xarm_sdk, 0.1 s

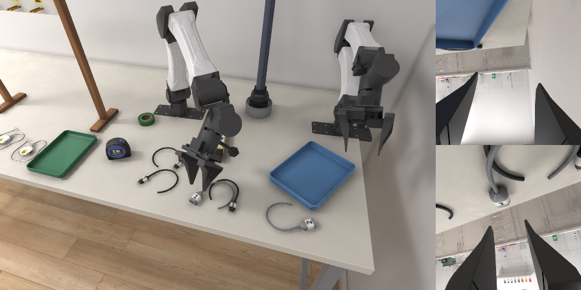R 439 -114 58, 69 -26 -68, 40 92 5, 41. L 280 302 113, 86 -10 -51, 26 93 26, 75. Camera 879 46 630, -71 -17 -68, -21 98 -2
right.set_servo_cartesian([438.6, -114.5, 58.4, 175.6, 47.1, 153.4])
right.set_gripper_position(465)
left.set_servo_cartesian([279.7, 301.8, 113.4, 153.3, 55.4, 141.7])
left.set_gripper_position(850)

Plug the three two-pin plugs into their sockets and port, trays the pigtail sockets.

right.set_servo_cartesian([440.8, -120.6, 33.9, 177.0, 45.8, 154.7])
